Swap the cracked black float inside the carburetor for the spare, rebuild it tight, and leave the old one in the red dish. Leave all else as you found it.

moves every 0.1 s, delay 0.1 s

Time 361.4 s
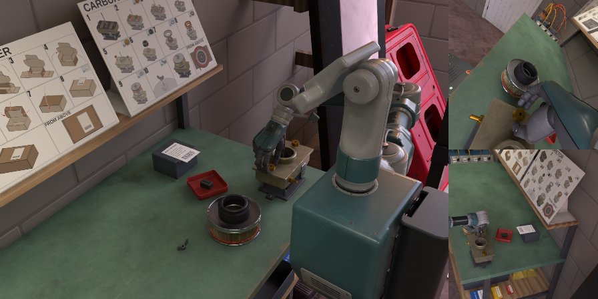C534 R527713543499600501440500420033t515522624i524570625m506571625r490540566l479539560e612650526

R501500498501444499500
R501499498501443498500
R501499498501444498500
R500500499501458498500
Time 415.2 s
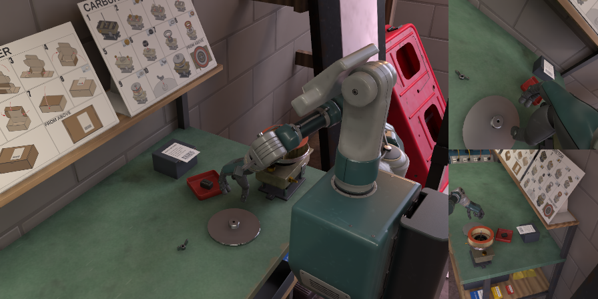C534 R499717511500600501425500566046t515516625i524577626m507577625r490540566l478539560e591647533

R499535496
R501522498
R501509498
R500501498
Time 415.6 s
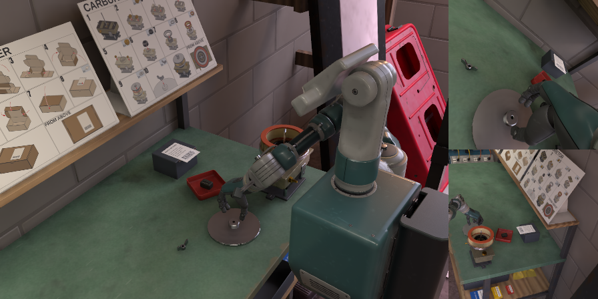C534 R499731510500600501424500566046t515516625i524577626m507577625r490540566l478539560e585654533

hold
hold
R500505499
R500511499
R500514499
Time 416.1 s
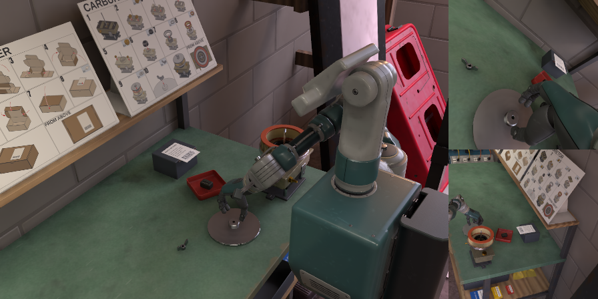C534 R499732510500600501424499565046t515516625i524577626m507577625r490540566l478539560e585654533

R500513498
R500513498
R500511498
R500507499
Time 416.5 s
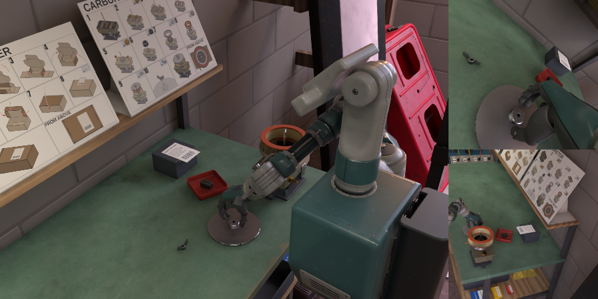C534 R499738510500600501424499565046t515516625i524577626m507577625r490540566l478539560e583657533

R500502499
Re500495501
hold
hold
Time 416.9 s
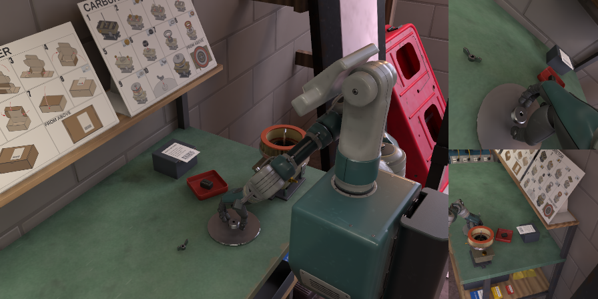C534 R499740510500600501424499565046t515516625i524577626m507577625r490540566l478539560e583658533

Rt500503500i500496500m500497500
Rt500506500i500494500m500495500
Ri500494500m500495500
Rt500505500i500494500m500495500
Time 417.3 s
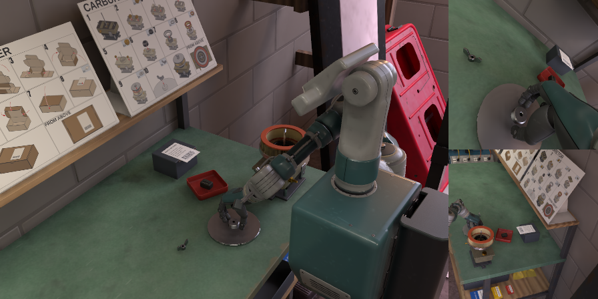C534 R499739510500600501424499565040t515518625i524573626m507574625r490540566l478539560e582657533

Rt500505500i500494500m500495500
Rt500505500i500494500m500495500
Rt500505500m500495500
Rt500508498i499495499m500497499
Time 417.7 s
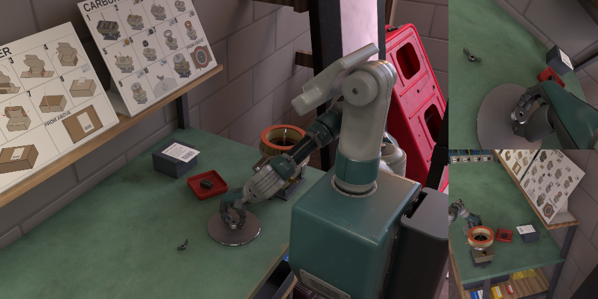C534 R499739510500600501424499565029t515524625i524567626m507568626r490540566l478539560e582657533

Rt502524493i498488496m499490496r500500498l501501498
Rt504538484i497481493m499483492r500500497
R500497499t505541481i497478491m499481491r500500497l501500497
R500486499t504541481i497477491m499480491r500500497l501500497
R500473498r500500497
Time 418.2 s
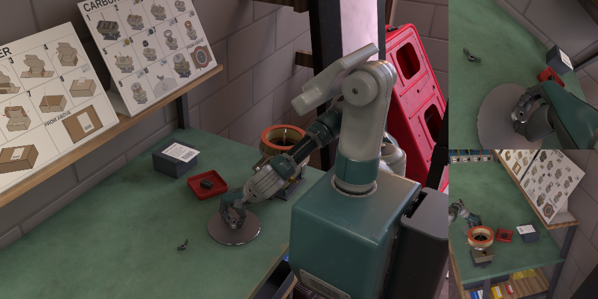C534 R499739510500600501424500565024t515527624i525566626m506567625r490540563l479539557e583657533

R500459498r500500497l500500498
R500450498t507539482r500500497l500500498
R501445499
R502445501t508539482i494477491r500501497l500501498
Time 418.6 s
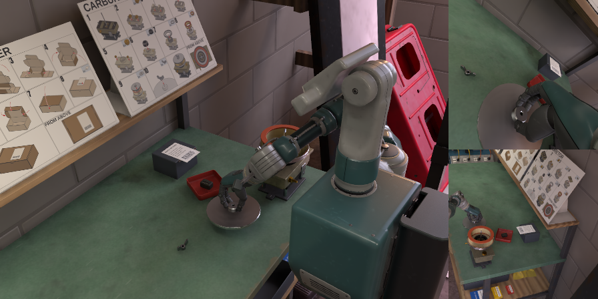C534 R499721510500600501424499565023t513528624i527565625m505567625r490540559l479539554e587651533

R507447506e521477495
R512450512e529480493
R519455520r499501499l500501499e537489489
R524462528
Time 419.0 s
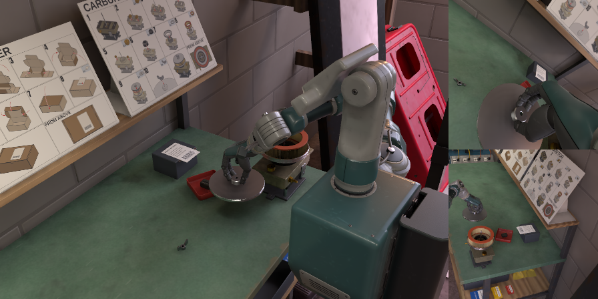C534 R503698514500600501424499565023t514527624i527565625m505566625r490541557l479540552e596642531

R528471534
R530477536t508540481r500502499l500501499
R532481537
R532481538
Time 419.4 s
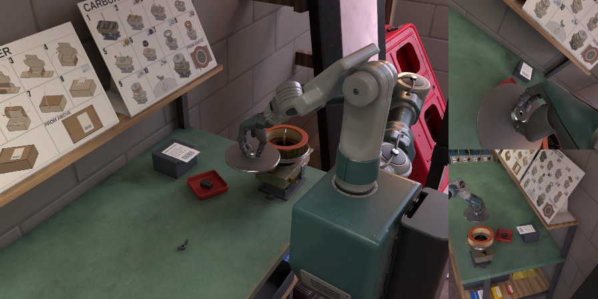C534 R515687529500600500424500565023t515527624i527565625m505566625r490542556l478542551e614644525

R532481538i494476490
R532482538
R533482538
R532484537
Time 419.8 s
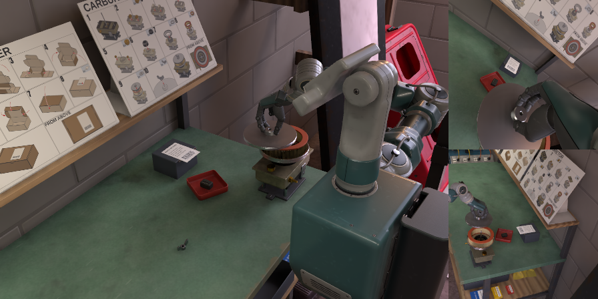C534 R529679547499600500424500565023t515527624i527565625m505566625r490543556l478542551e626648518

R528494533
R522506526i493475490
R512515514
R504519504501499500500
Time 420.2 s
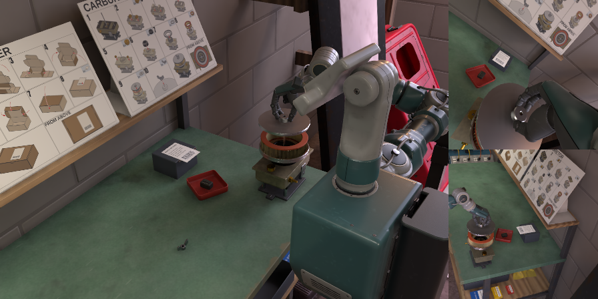C534 R539679560499600500424500565023t515527624i527565625m505566625r490543556l478542551e631651514

R500513499
hold
hold
hold
Rt508540481i493474489
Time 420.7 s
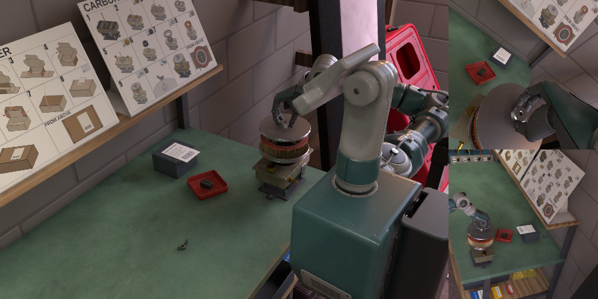C534 R540684561499600500424499564023t515527624i527565625m505566625r490543556l478542551e633652512

R500499498
R501501497
R502504497500500501500i491473488m501483492
R502505498
R500505498
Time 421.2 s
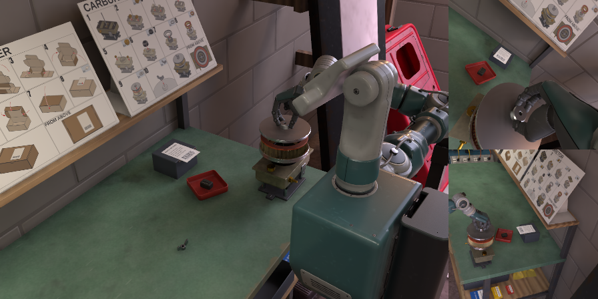C534 R540685561499600500424499565023t517527624i527565626m505565625r490543556l478542551e634652512

R500504498t503541480i499474490m500485493
Rt499541481i501475491m500486494
R500503496t497541481
hold
